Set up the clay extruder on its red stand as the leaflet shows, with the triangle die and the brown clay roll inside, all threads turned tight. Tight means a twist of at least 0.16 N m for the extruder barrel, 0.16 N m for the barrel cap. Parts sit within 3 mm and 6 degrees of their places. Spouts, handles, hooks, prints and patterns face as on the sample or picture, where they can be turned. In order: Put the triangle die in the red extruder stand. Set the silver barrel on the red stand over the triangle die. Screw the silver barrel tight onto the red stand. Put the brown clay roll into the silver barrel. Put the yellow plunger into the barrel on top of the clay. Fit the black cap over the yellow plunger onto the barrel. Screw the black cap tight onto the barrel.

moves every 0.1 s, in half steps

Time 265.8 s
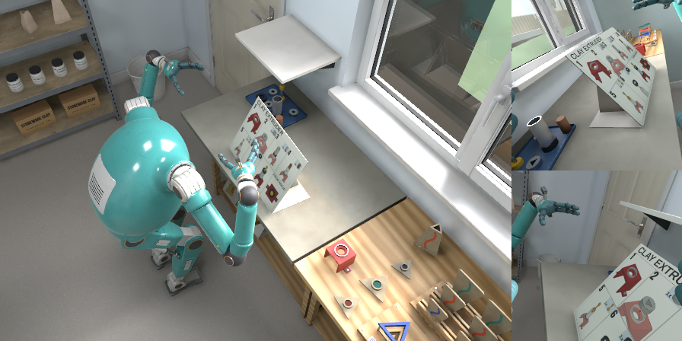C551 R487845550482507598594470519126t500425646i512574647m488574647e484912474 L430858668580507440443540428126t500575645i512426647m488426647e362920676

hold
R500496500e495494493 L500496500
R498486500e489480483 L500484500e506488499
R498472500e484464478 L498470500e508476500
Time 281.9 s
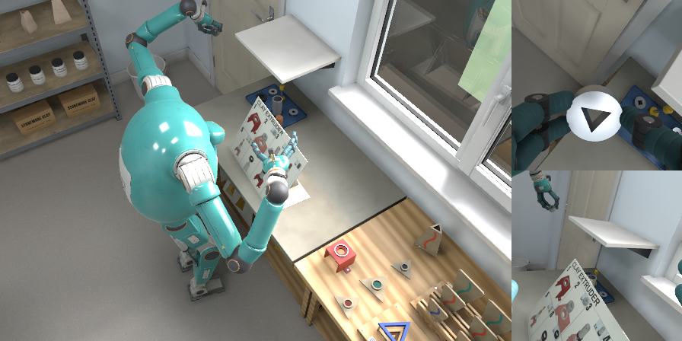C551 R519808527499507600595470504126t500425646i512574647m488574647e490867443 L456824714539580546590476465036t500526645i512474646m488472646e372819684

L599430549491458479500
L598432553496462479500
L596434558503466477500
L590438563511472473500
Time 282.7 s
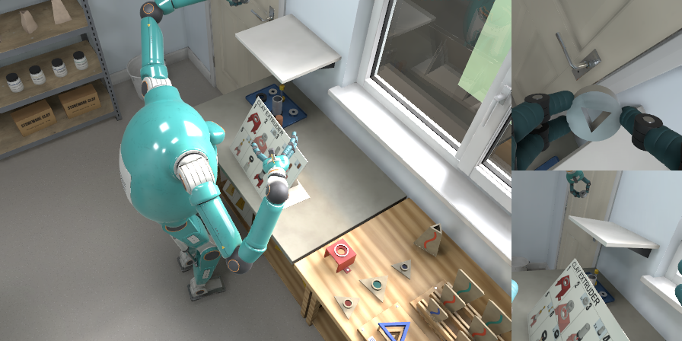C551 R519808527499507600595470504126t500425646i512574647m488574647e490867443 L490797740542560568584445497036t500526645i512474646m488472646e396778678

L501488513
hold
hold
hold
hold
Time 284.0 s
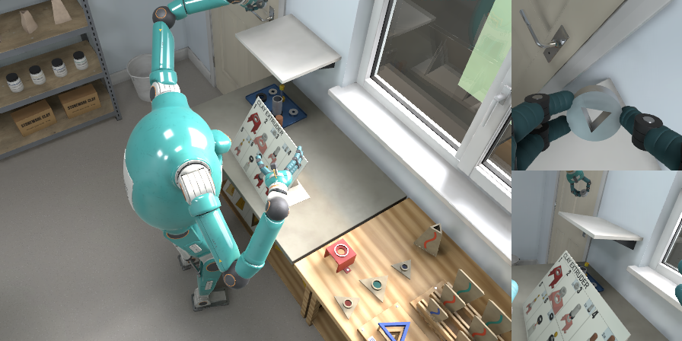C551 R523808511505507600595470497126t500425646i512574647m488574647e488867427 L508797726547558566582444490036t500526645i512474646m488472646e412779669

B504468472
B505466471
B505464469
B505463467
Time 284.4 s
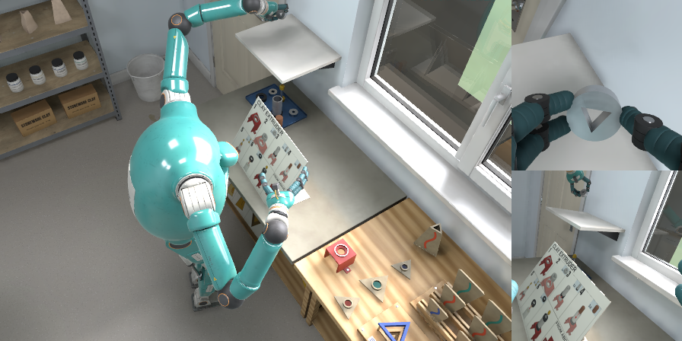C551 R526808488515507599595470488126t500425646i512574647m488574647e483867409 L533796703553558562581444482036t500526645i512474646m488472646e430779657

B506462467
B506462467
B505462467
Lt500480494 B505463467
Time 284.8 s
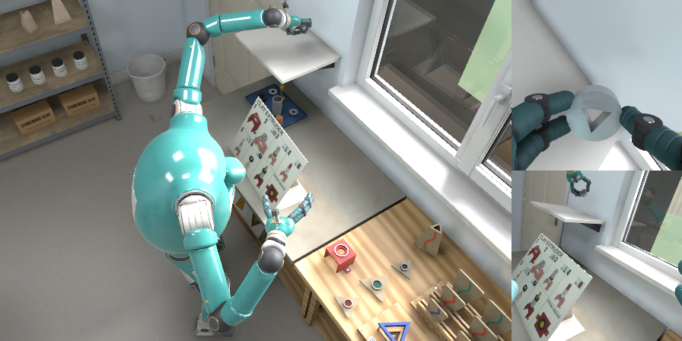C551 R528808463525507597593470478126t500425646i512574647m488574647e477867389 L556797676559558556579444474036t500526645i512474646m488472646e449779641

B505464468
B505464469
B505466470
B505469472
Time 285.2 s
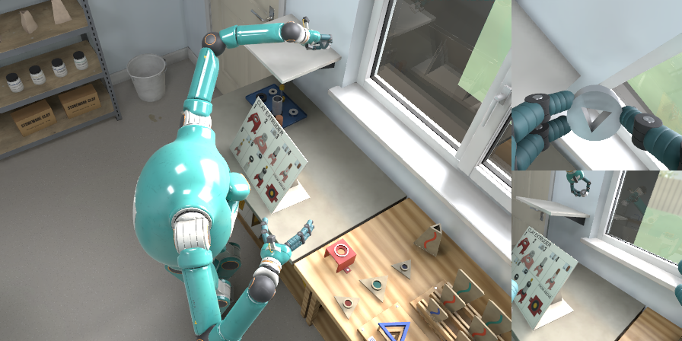C551 R526808440534507594590470469126t500425646i512574647m488574647e469867372 L575796650564558550576444467036t500526645i512474646m488473646e465779625

B504471475
B504474478
B503477480
B503481483
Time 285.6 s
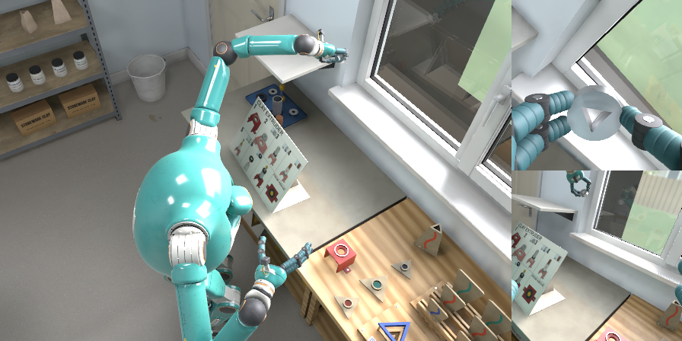C551 R524808423541507591588470463126t500425646i512574647m488574647e462867359 L587796629568558545574444461036t500526645i512474646m488473646e476779612

B503484486
B502488489
B501492493
hold
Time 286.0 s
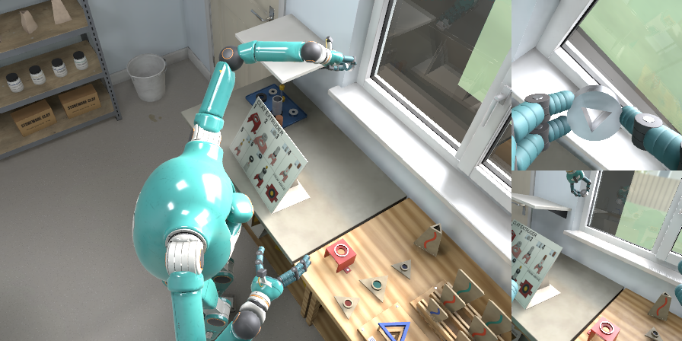C551 R522808415544507590587470460126t500425646i512574647m488574647e458867353 L593796619569558543572444459036t500526645i512474646m488473646e481779606

hold
hold
hold
hold
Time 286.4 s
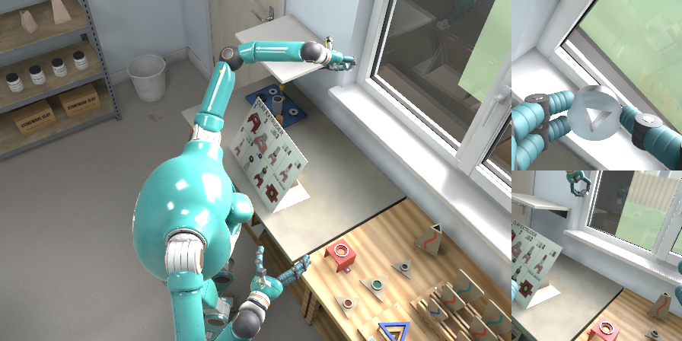C551 R522808415544507590587470460126t500425646i512574647m488574647e458867353 L593797619569558543572444459036t500526645i512474646m488473646e481779606

L502494475489496500500
L506488453474488501500
L508474435457480502500
L506466428444480501500
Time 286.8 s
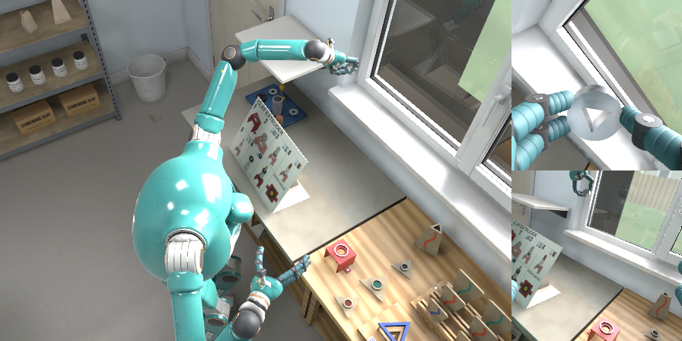C551 R522808415544507590587470460126t500425646i512574647m488574647e458867353 L594794610565566537575439476036t500526645i512474646m488473646e484773600

L496472427451498506500
L484490431466522513500
L478512435486544516500
L478530435505560517500
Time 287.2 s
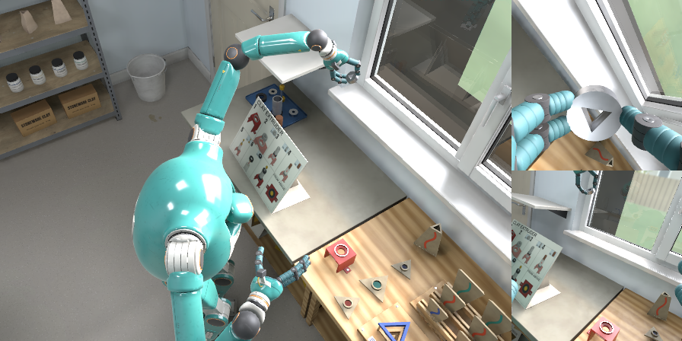C551 R522808415544507590587470460126t500425646i512574647m488574647e458867353 L591791594562578510578440482036t500526645i512474646m488473646e486770597

L487550430521570514500
L495564424531578513500
L503578418540582512500
L508584412543584509500e533504486
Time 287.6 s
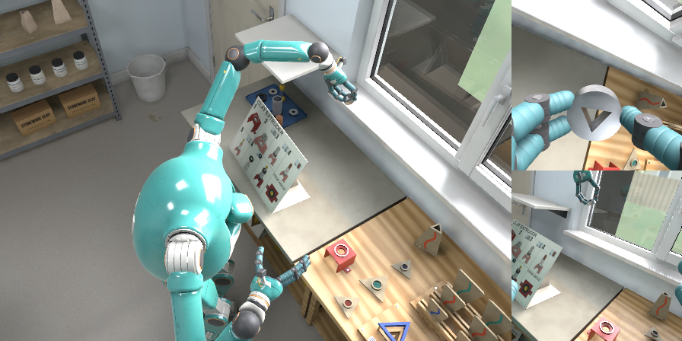C551 R522808415544507590587470460126t500425646i512574647m488574647e458867353 L590805577554584494558457431036t500526645i512474646m488473646e488772597

L510588412543584505500
L507588413540586500500
L497584418532584492500
L486572427523580483500
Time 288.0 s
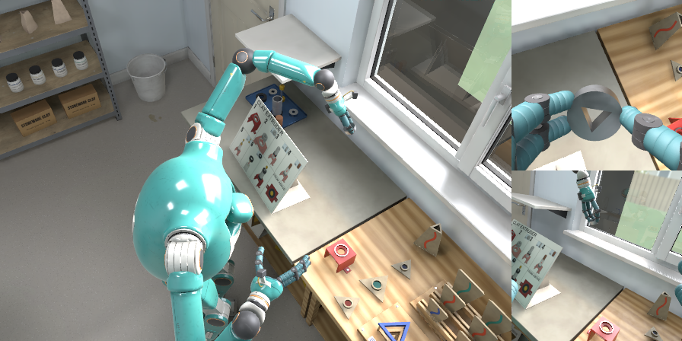C551 R522808415544507590587470460126t500425646i512574647m488574647e458867353 L591824558549586487503483401036t500526645i512474646m488473646e494774595

L474552446510568472500
L464536464498554465500
L457520478487540464500
L455512484481532464500
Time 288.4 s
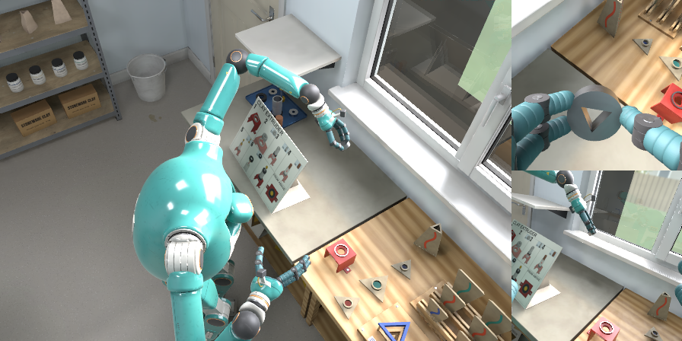C551 R522808415544507590587470460126t500425646i512574647m488574647e458867353 L584832548559573465459490409036t500526645i512474646m488473646e486782605

L454506486477526462500
L452506485478522460500
L450508480480520461500
L451512472483518464500
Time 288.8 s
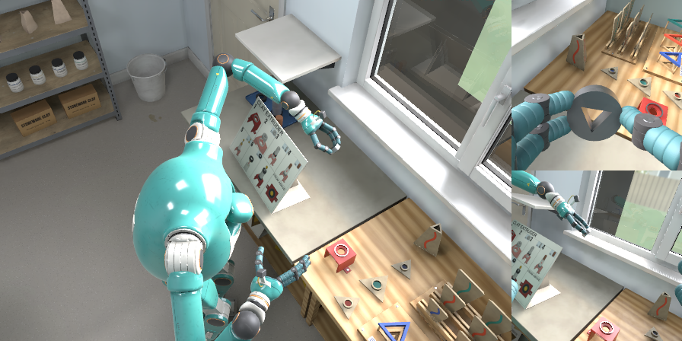C551 R522808415544507590587470460126t500425646i512574647m488574647e458867353 L574833544569547445441492419036t500526645i512474646m488473646e472795616

L466512471490514473500
L482514474499510485500
L488514474503506492500
L489514473502506494500
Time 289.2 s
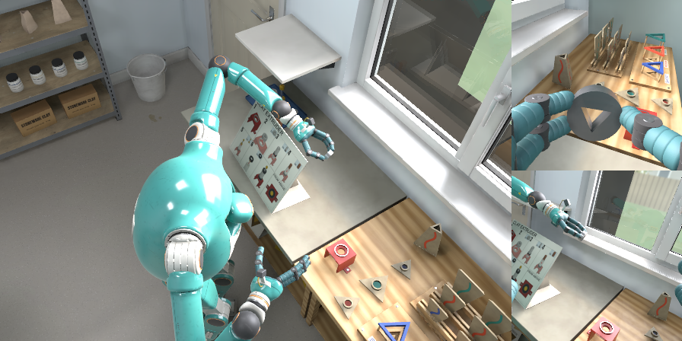C551 R522808415544507590587470460126t500425646i512574647m488574647e458867353 L569835539571535439435498424036t500526645i512474646m488473646e469798617

L488514474503506492500e510504501
L489514477503506492500
L493510478504504495500
L498508482505502498500
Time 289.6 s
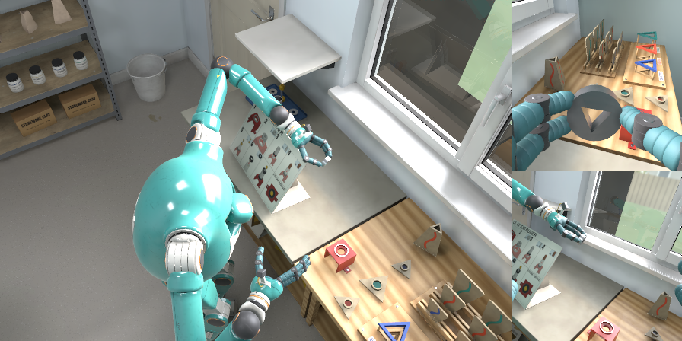C551 R522808415544507590587470460126t500425646i512574647m488574647e458867353 L566838533569533436431503427036t500526645i512474646m488473646e471799617

L501510485506502500500
L500510487506502500500
L501510490506502500500
L503506492506500500500e514490496
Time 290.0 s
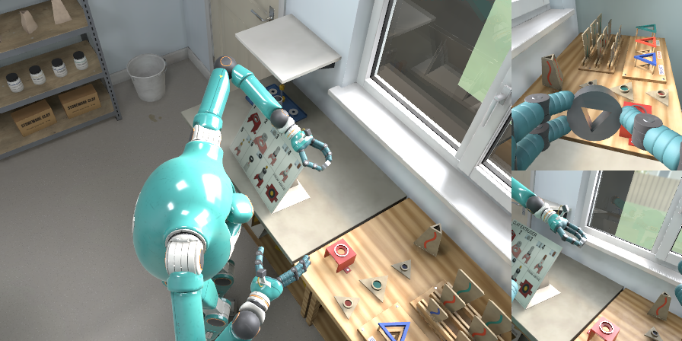C551 R522808415544507590587470460126t500425646i512574647m488574647e458867353 L566840529568536436430507429036t500526645i512474646m488473646e475797616

L505506493506498500500e514504503
L503508491506500500500
L501510485506502500500
L501510485506502502500
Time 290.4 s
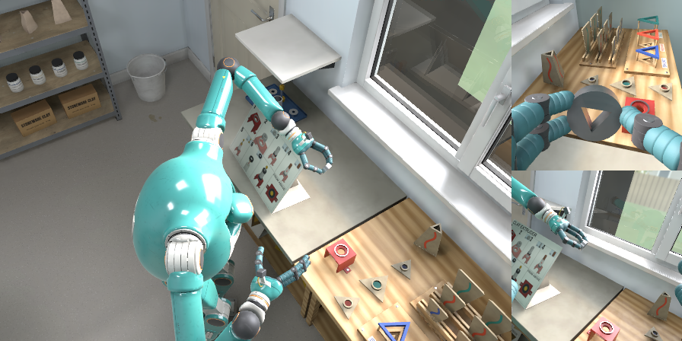C551 R522808415544507590587470460126t500425646i512574647m488574647e458867353 L567842527568539437430509430036t500526645i512474646m488473646e478800616

L501510485506502502500
L500508483506502500500
L499508485506502500500
L505514480510504501500
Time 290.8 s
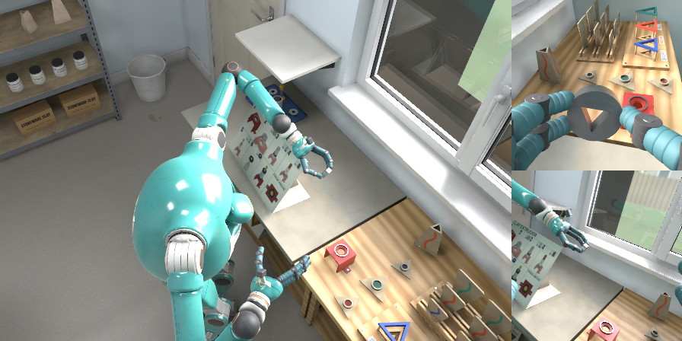C551 R522808415544507590587470460126t500425646i512574647m488574647e458867353 L567844523566542438428512432036t500526645i512474646m488473646e481806617

L513532458521506507500e567582490
L520548433533508514500
L524556419542512519500
L529556417545514522500
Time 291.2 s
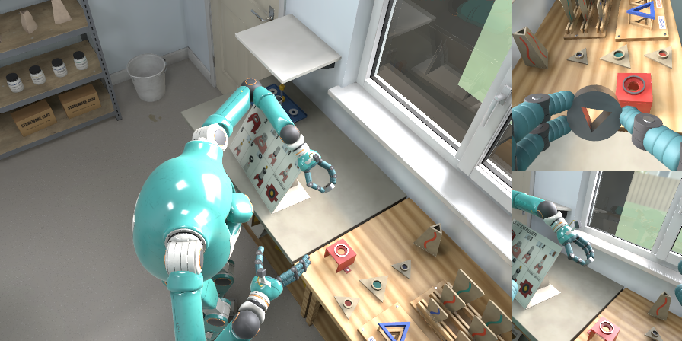C551 R522808415544507590587470460126t500425646i512574647m488574647e458867353 L569853512559558444423519439036t500526645i512474646m488473646e503824609

L531556420544514524500
L530556422542514525500
L531554424541516527500
L533554425541516527500
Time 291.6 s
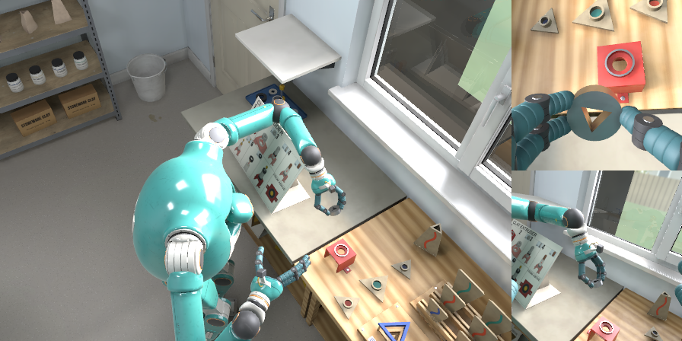C551 R522808415544507590587470460126t500425646i512574647m488574647e458867353 L575866495540583461413521456036t500526645i512474646m488473646e529829584

L535556425539516527500
L534558427537516528500
L532556433534516529500
L530552439530514528500
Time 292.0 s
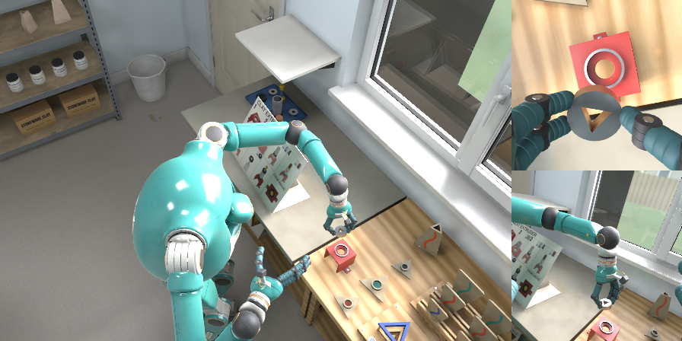C551 R522808415544507590587470460126t500425646i512574647m488574647e458867353 L581879479516597484404511474036t500526645i512474646m488473646e543828554

L526546450524512521500
L519538464516508514500
L510524482510504508500
L504508495
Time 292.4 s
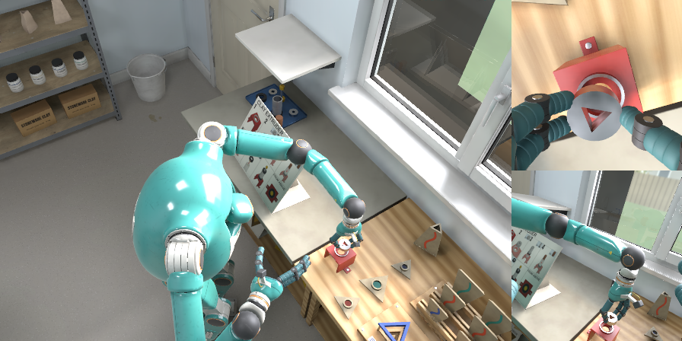C551 R522808415544507590587470460126t500425646i512574647m488574647e458867353 L585889470500600500401500484036t500526645i512474646m488473646e544828532

hold
hold
L497516501497500501500
L493528502498502506500
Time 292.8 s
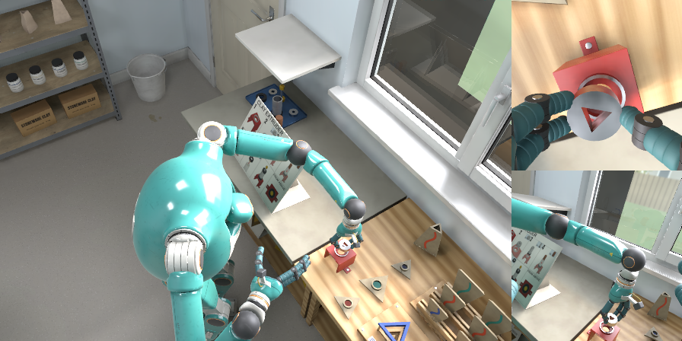C551 R522808415544507590587470460126t500425646i512574647m488574647e458867353 L585890470499600500401499484036t500526645i512474646m488473646e544829532

L494528504498502512500
L497518501496500518500
L500510500495500520500
L500506500498500518500
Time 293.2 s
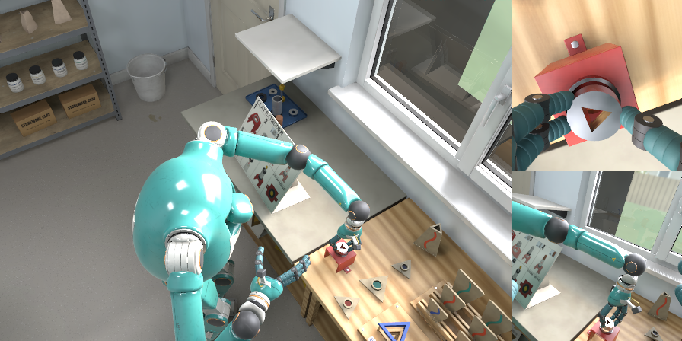C551 R522808415544507590587470460126t500425646i512574647m488574647e458867353 L584894470487599498402487485036t500526645i512474646m488473646e543831529

L500506500499500510500
L502508501
L502506501
L502504501
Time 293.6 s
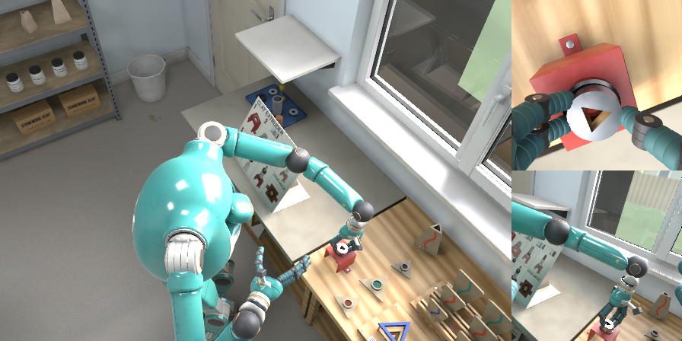C551 R522808415544507590587470460126t500425646i512574647m488574647e458867353 L584896470483598497403482485036t500526645i512474646m488473646e542832526

L504502501
L506502500501500498500
L502504501501500490500
L496504499502500484500
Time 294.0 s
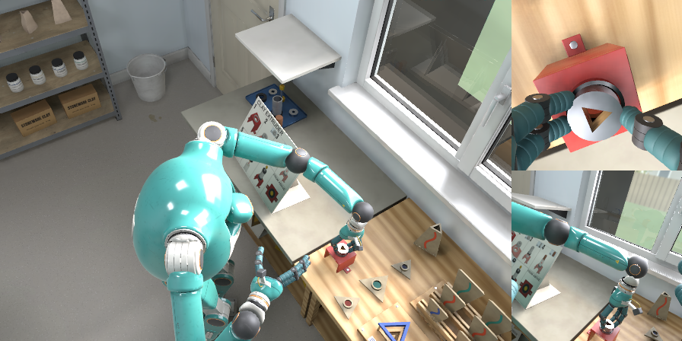C551 R522808415544507590587470460126t500425646i512574647m488574647e458867353 L585896470484599497403484485036t500527645i512475646m488473646e543832527

L496504501503500480500
L496506501504500482500
L496504499
L498502499501500498500
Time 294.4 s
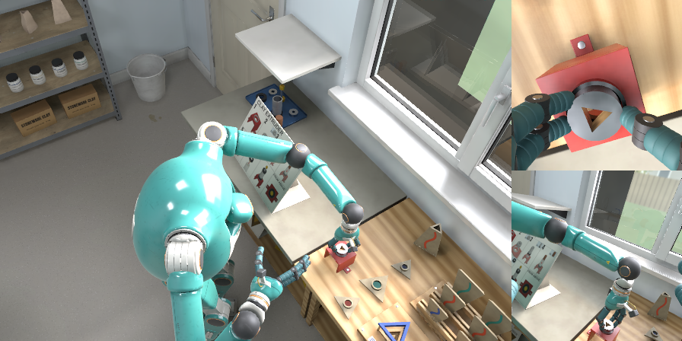C551 R522808415544507590587470460126t500425646i512574647m488574647e458867353 L584897470498600500401498484036t500527645i512475646m488473646e543832532

hold
hold
Lt500489497i500508498m500509498
Lt500501500i500501500m500501500
Lt500502500i500499500m500499500
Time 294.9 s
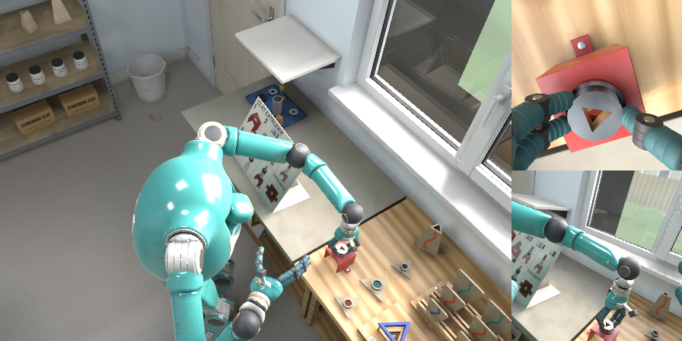C551 R522808415544507590587470460126t500425646i512574647m488574647e458867353 L584897470498600499401498484036t500527646i512475646m488473646e543832532

Lt500502500i500497500m500497500
Lt500502500i500496500m500496500
Lt500504500i500494501m500495500
Li500493501m500497500
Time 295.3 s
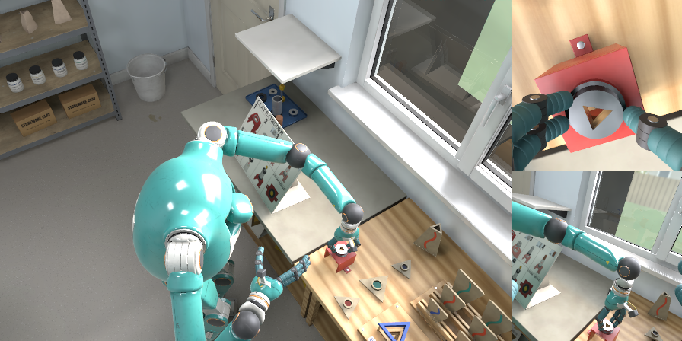C551 R522808415544507590587470460126t500425646i512574647m488574647e458867353 L584897470498600499401498484044t500531646i512472646m488469646e543832532

hold
Li500498500
hold
hold
hold
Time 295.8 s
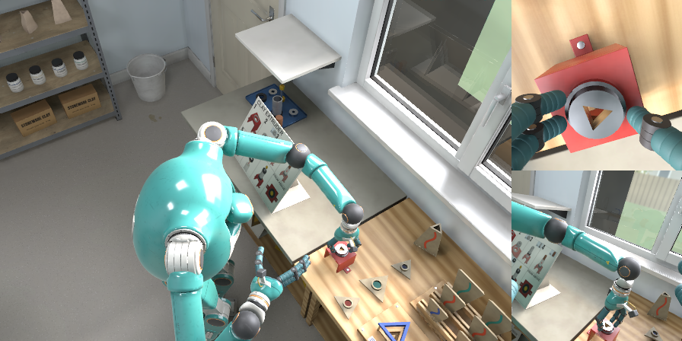C551 R522808415544507590587470460126t500425646i512574647m488574647e458867353 L584897470498600500401498484049t500534646i512467646m488468646e543832532

L499478504499498497500t500504500i500496500m500496500
L497452509498492495500
L491428526494476487500m500496500
L482416545490462480500
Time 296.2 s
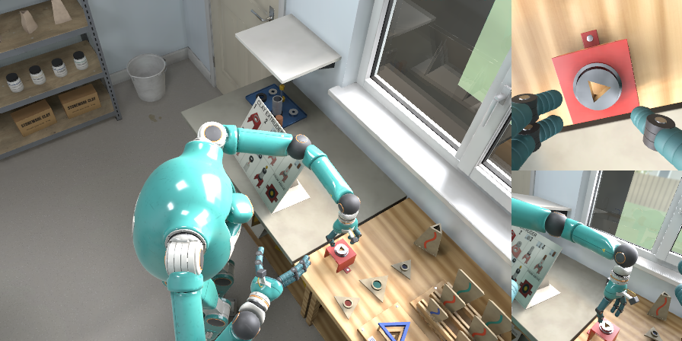C551 R522808415544507590587470460126t500425646i512574647m488574647e458867353 L583885474505600497404504472056t500537646i512464646m488464646e544828540

L479404560486450474500
L476400568483444471500e485468609
L475398570478442471500
L475400570475442476500
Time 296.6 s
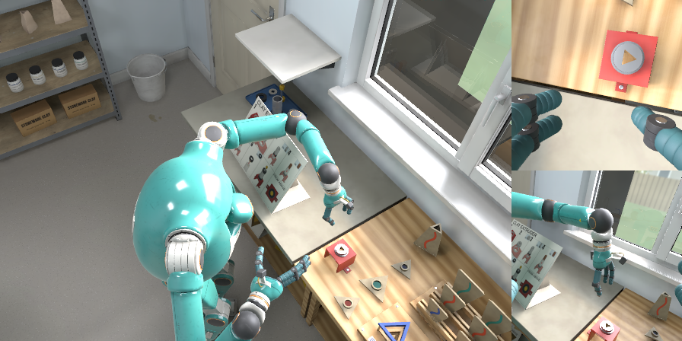C551 R522808415544507590587470460126t500425646i512574647m488574647e458867353 L579863489530595490426516434057t500537646i512464646m488464646e541821563

L477398570473444480500
L477400570473444482500
L478406567473448482500
L480414561472454484500
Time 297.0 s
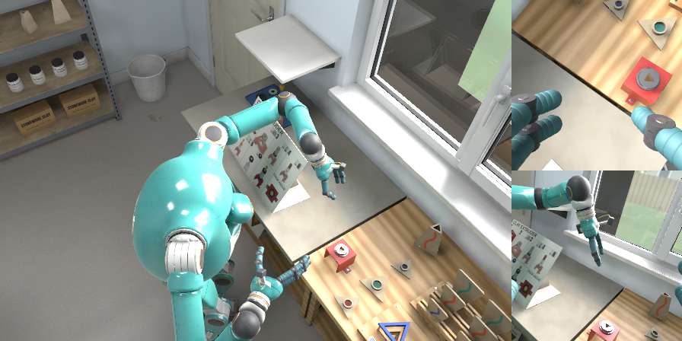C551 R522808415544507590587470460126t500425646i512574647m488574647e458867353 L575842504548587487461508408057t500537646i512464646m488464646e533813580

L485432548477466488500
L491454533484478492500
L495476515492488497500
L499494504498496499500
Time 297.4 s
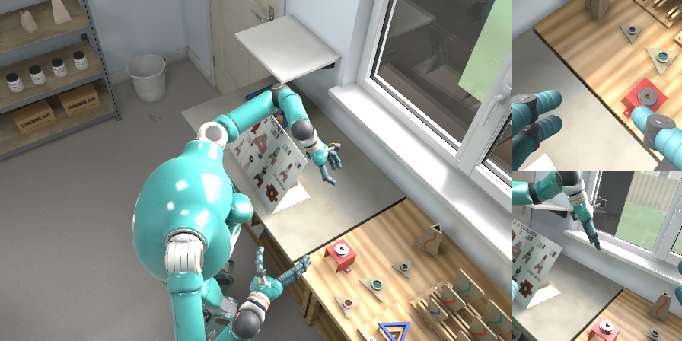C551 R522808415544507590587470460126t500425646i512574647m488574647e458867353 L573833510555583486475500403057t500537646i512464646m488464646e527809588

hold
hold
hold
B498503502
B496508506
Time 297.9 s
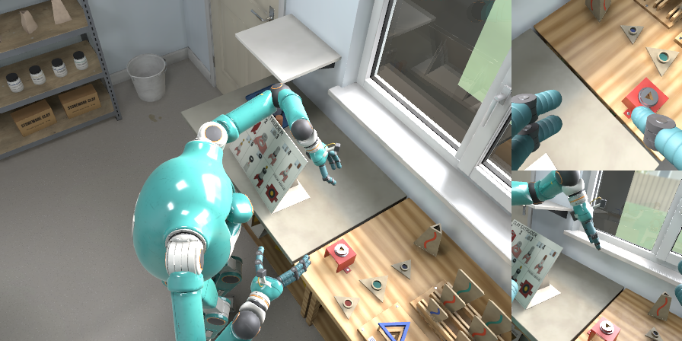C551 R522808415544507590587470460126t500425646i512574647m488574647e458867353 L573833510555583486475500403057t500537646i512464646m488464646e527809588

B493513511
B490518516
B487523519
B485527522
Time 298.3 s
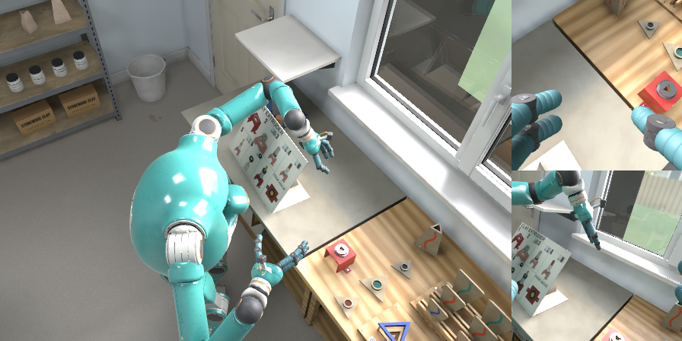C551 R521808428539507592589470465126t500425646i512574647m488574647e460867361 L567833526555583489480500402057t500537646i512464646m488464646e519809599

B483530525
B482532528
B480534530
B479535531
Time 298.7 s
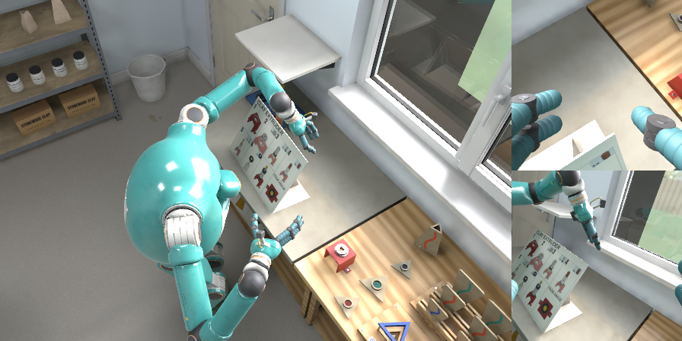C551 R518808449531507595591470473126t500425646i512574647m488574647e463867377 L556833551556583494489500401057t500537646i512464646m488464646e501809619

B479536531
B480535530
B480534529
L501500498 B481532528
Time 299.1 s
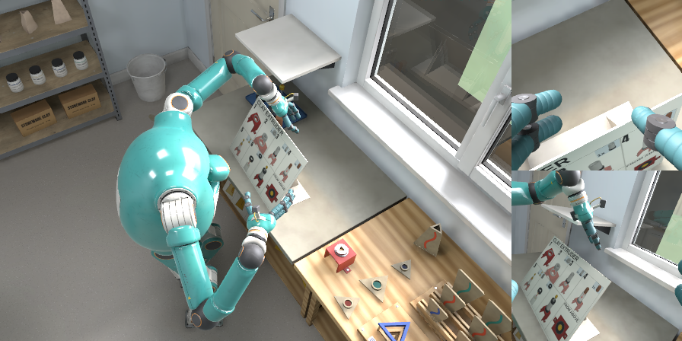C551 R512808472522507597594470481126t500425646i512574647m488574647e464867394 L541833576557582499498500400057t500537646i512464646m488464646e480809639

B483530526
B485526523
B488522519
B490518515
